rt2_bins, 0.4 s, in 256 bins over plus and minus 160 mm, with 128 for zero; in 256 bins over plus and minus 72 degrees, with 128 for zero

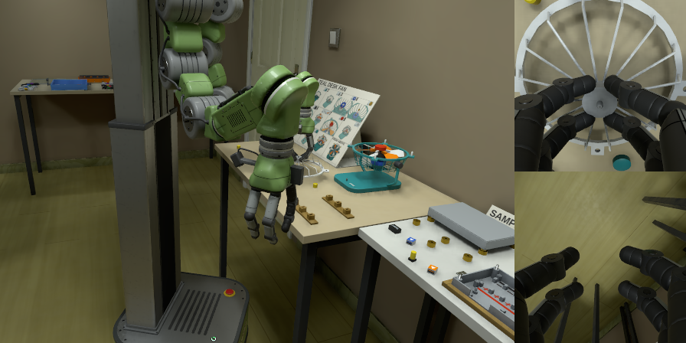R 352 -519 154, 0 0 -100, 34 94 0, 35, tips 19 -26 146, 18 25 147, -18 25 147, -18 -25 146. L 373 174 72, 0 0 -100, -100 8 0, 7, tips 19 11 146, 18 -12 146, -18 -12 145, -18 11 146. Base. Camera 409 -1166 516, -13 93 -36, 99 15 5

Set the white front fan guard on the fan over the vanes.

0 128 128 128 128 128 128 184 128 128 128 128 128 128 128 128 128 128 128 128 160 114 202 128 128 122 255 128 124 126 128 133 126 128 133 125 128 123 125 128 128 128
